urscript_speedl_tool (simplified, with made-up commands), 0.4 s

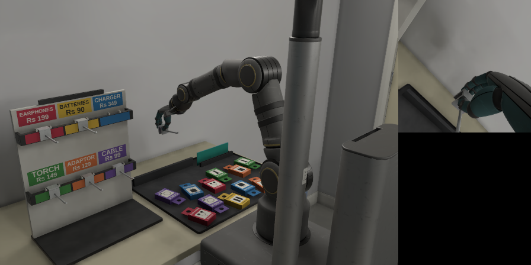R -125 440 1263, -9 98 18, -63 -20 75, 16, tips 13 44 100, 18 72 105, 3 74 105. Base. Camera 682, 0 34 94, 100 0 0

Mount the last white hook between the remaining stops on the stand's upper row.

speedl(in_tool([0.138, -0.097, -0.175, -0.01, -0.01, 0.01]), a=5)
rq_move(250)
set_thumb([0.000, 0.000, 0.000])
set_index([0.000, 0.000, 0.000])
set_middle([0.000, 0.000, 0.000])
set_base([0.000, 0.000, 0.000])
